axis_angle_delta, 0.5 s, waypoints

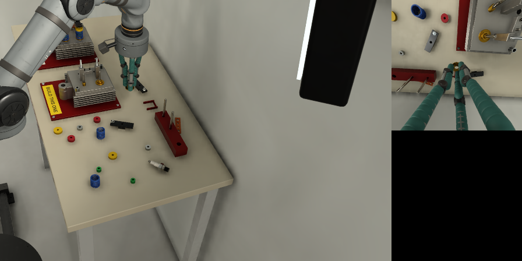R 594 160 948, 1 1 -100, -72 69 0, 16. Base. Camera 224 -830 1808, 40 59 -70, 89 -42 15

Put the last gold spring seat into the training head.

position: -11.7 5.5 5.6; rotation: -0.03 0.02 1.00 12.1; gripper: 1.0
base: 0.0 0.0 0.0
